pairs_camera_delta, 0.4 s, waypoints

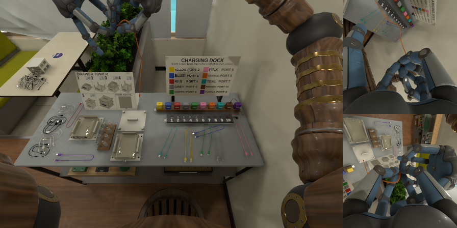R -175 -300 452, -73 39 56, -44 -89 4, 12, tips 0 -16 179, 16 0 180, 0 15 179, -16 -1 180. L -195 -289 468, 67 43 60, 1 -81 58, 5, tips 0 12 163, 116 0 177, 0 -12 162, -116 0 177. Base. Head 0 54. Camera 883, 0 -58 -81

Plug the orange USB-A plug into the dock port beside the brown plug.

R: position x=-1 y=+0 z=+0 grip=-12 thumb thumb_x=+0 thumb_y=+5 thumb_z=-2 index index_x=-4 index_y=+0 index_z=-3 middle middle_x=+0 middle_y=-6 middle_z=-3 ring ring_x=+7 ring_y=+1 ring_z=-3 | L: position x=+0 y=+0 z=+0 grip=-5 thumb thumb_x=+0 thumb_y=-4 thumb_z=-3 index index_x=+0 index_y=+0 index_z=+0 middle middle_x=-1 middle_y=+6 middle_z=-4 ring ring_x=+1 ring_y=+0 ring_z=+0 | base forward=+0 left=+0 turn_left=+0.0 | head pan=+0.0 tilt=+0.1
